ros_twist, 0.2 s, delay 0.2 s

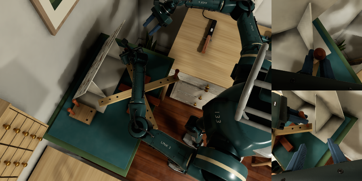R 569 -279 217, 43 61 -67, 82 -57 0, 51. L 621 -135 151, 59 -37 -71, -54 -84 -2, 15. Base. Camera 272 360 1117, 19 -32 -93, -87 -48 -2

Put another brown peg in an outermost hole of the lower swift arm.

right_twist: {linear: {x: 0.000, y: 0.000, z: 0.000}, angular: {x: 0.00, y: 0.00, z: 0.00}}
right_gripper: {position: 0.051}
left_twist: {linear: {x: -0.001, y: -0.001, z: -0.019}, angular: {x: 0.00, y: 0.00, z: 0.00}}
left_gripper: {position: 0.000}
cmd_vel: {linear: {x: 0.000, y: 0.000}, angular: {z: 0.00}}
